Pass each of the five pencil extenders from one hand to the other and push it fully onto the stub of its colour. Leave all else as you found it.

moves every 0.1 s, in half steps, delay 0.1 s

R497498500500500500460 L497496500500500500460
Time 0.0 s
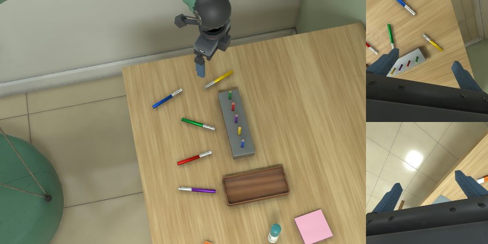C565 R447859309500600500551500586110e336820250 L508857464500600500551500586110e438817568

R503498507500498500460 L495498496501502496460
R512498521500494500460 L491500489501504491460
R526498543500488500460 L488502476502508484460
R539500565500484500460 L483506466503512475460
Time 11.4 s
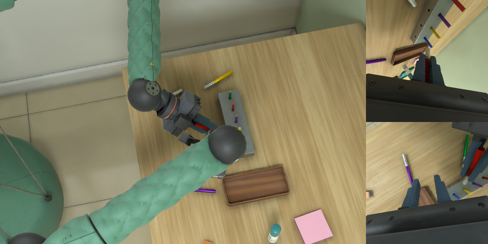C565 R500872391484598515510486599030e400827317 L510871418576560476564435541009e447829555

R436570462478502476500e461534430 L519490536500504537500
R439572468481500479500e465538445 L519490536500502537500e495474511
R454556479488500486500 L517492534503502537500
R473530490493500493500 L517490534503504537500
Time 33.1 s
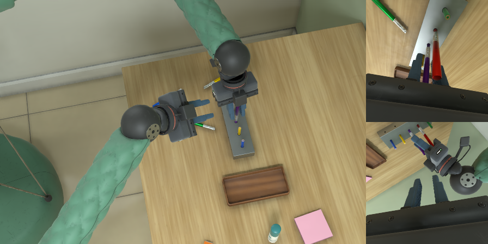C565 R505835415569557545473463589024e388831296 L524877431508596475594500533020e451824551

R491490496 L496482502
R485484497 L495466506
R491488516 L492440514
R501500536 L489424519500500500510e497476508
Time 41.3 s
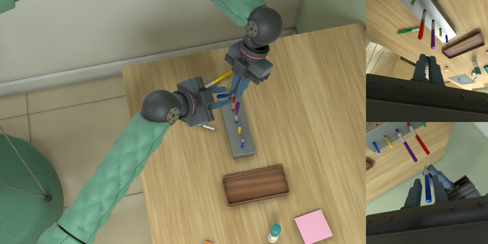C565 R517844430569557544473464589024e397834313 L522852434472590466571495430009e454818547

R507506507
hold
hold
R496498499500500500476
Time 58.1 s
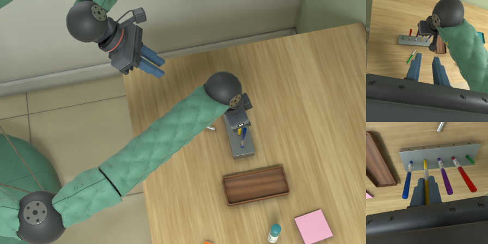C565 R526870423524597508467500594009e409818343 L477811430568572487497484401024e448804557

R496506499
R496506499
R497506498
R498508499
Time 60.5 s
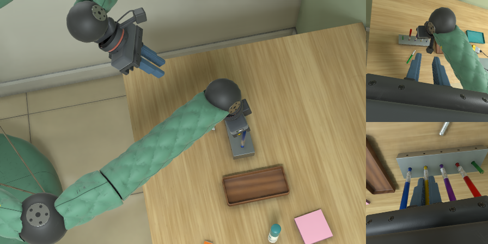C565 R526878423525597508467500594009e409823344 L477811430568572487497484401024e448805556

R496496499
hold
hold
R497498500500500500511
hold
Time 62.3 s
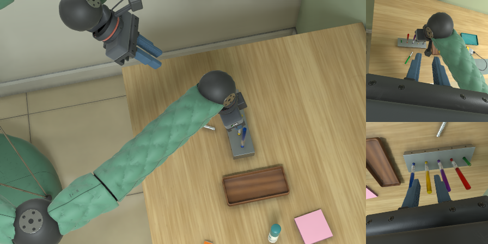C565 R521864421524597508470500596030e408816338 L477796427568572487497484401024e452799550

R467556508499534514500 L499562484
R465564511499538514500 L498570489e496526505
R466556513499536514500 L496554492e495520506
R465550514499536514500 L495528494e496512509
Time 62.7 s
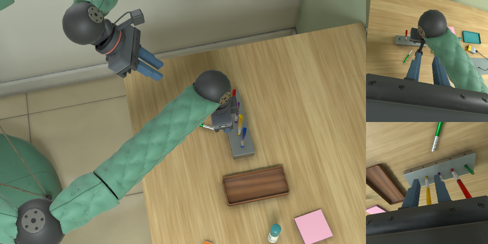C565 R515876423515599502495498600030e409822341 L477809424568572487498484401024e452803550

R467542515502536514500 Le498508503
R469536519502538514500
R473530520499536514500
R479518519499528512500
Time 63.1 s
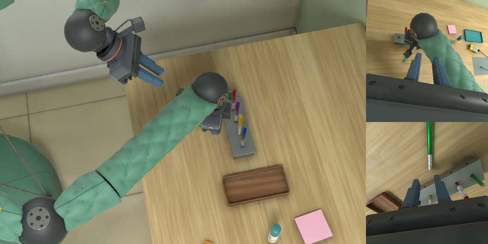C565 R509885427505600501522498598030e409827345 L477811424568572487497484401024e452804550

R483510513500518507500
R490502503
R494498501499504502500 L495496496
hold
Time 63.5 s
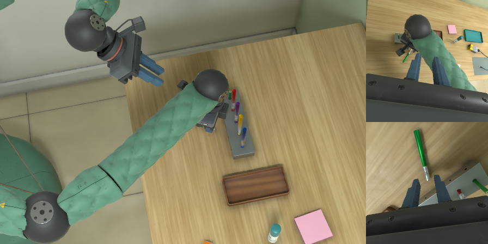C565 R506888429501600500533500595030e409828347 L477811424568572487497484401024e452804550

R497496500
hold
hold
R497504500
R497512500
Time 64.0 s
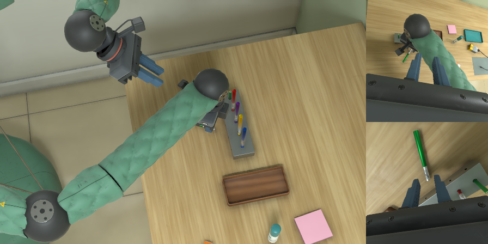C565 R506888429500600499533500594030e409828347 L477811424568572487497484401024e452804550

R496522499e499526519
R497528500e496532519
R497524500
R497516500
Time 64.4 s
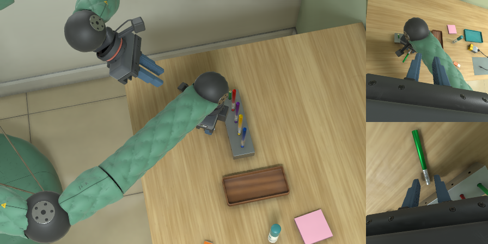C565 R506893430500600500533500594030e409832348 L477811423568572487497484401024e452804550

hold
hold
hold
R498496499501500498470
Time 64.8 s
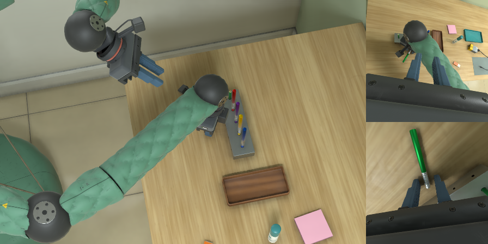C565 R506895430500600499533500594030e409833348 L477811424568572487497484401024e452804550

hold
hold
hold
R496496499
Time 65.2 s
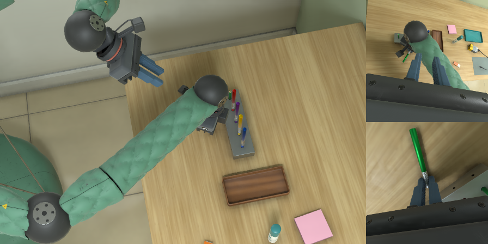C565 R506895430501600500533500594009e409833348 L477811424568572487497484401024e452804550

hold
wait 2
R497486500
R497474498502500501500 L495500496
R491458491508498506500 L490512490
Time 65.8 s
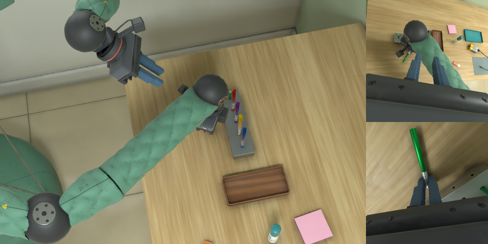C565 R506893430500600500533500594009e409832347 L477811423568572487497484401024e452804550

R486450485516498512500 L486526482
R480444476524498518500 L483550476
R477448474528496523500 L484572474
R475450472530496524500 L492592480
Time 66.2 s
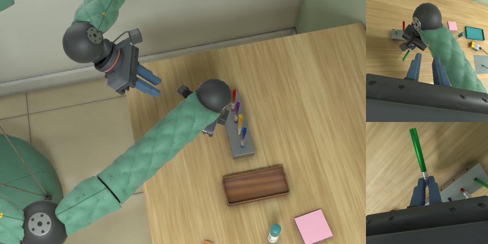C565 R503883425489598516532489594009e407832340 L474822419568572487497484401024e455808547

R475450472531496525500 L501602486
R474448471531494525500 L507602493e494542508
R474448471532494523500 L508586499e491532509
R474446471531496522500 L504554501
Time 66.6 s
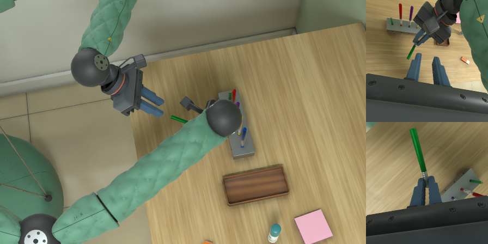C565 R498872420472589536532473591009e405836334 L476843417568572487498484401024e454815547

R477448471528496523500 L500522500
R482460477522496518500
R487474488515498511500e505498511 L498498499
R491484496508500506500e506486509
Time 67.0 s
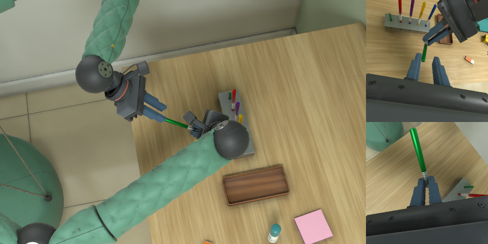C565 R495865415461578549534462586009e404838331 L476846417568572487497484401024e454816548

R495490496e507482510
Re507490515
R497496498500500500500
hold
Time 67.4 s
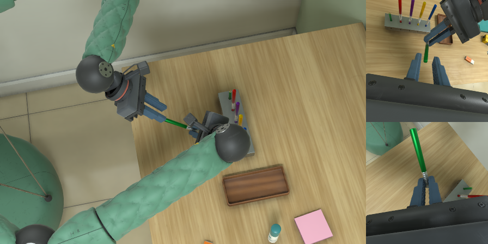C565 R495864415460576551535462586009e404835330 L476846417568572487497484401024e454816548

hold
L504504498
L515516496
L529532494
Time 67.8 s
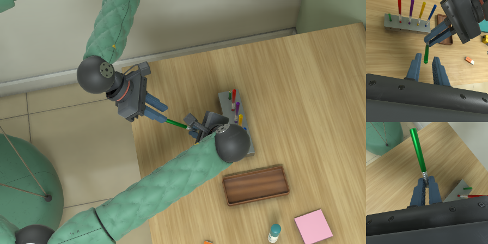C565 R494864415460576550535462586009e404835330 L478848417568572487497484401024e454817548

L537540490
L543546489
L543544489
L532536493
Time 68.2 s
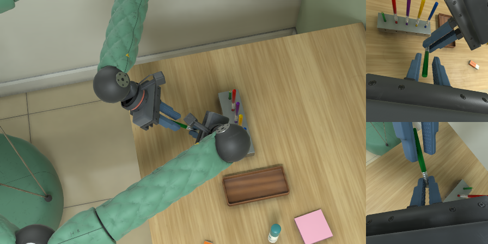C565 R495864415460576550535462586009e404835330 L487858415568572487498484401024e454821547

L521522495
L510508497
hold
hold
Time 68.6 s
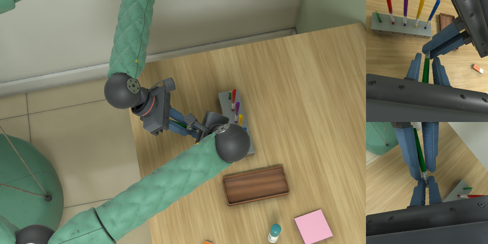C565 R494864415460576550535462586009e404835330 L490861414568572487497484401024e454822547

L496496499500500500476
hold
hold
hold
hold
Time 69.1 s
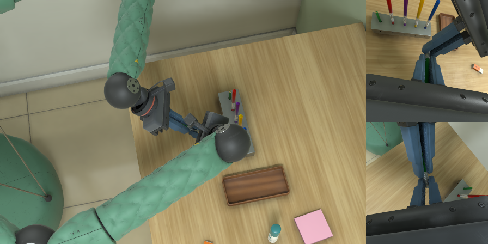C565 R494864415460576550534462586009e404835330 L490861414568572487497484401009e454822547

hold
R497496500500500500515
hold
hold
hold
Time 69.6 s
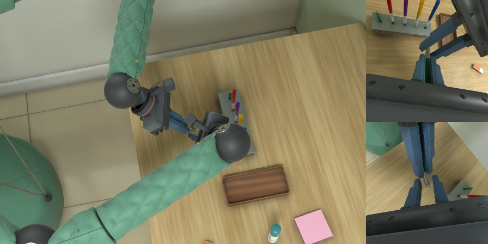C565 R495864415459576550534462586024e404835330 L490861414568572487497484401009e454822547

R499492494
R504482488 L498496499
R514464478 L503496507501500506500
R525444466 L510492520501498513500
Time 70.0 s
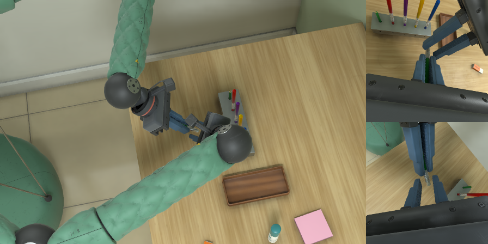C565 R497859411459576551535462586024e404833330 L491861415566574487498484401009e454822547

R528436461e519430528 L521490535502498521500
R525440466e516430529 L529490545502498531500
R517454473 L534488552501498536500
R508476486 L536488553502496538500e485480524
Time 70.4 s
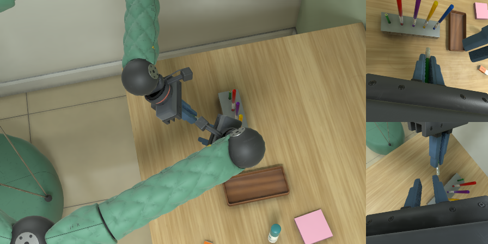C565 R502849405459576550535462586024e406820331 L498860425548587489503486401009e450819554

L534494549503496537500e493484510
L533498546503496537500
L533502546502496538500
L533502546502496538500
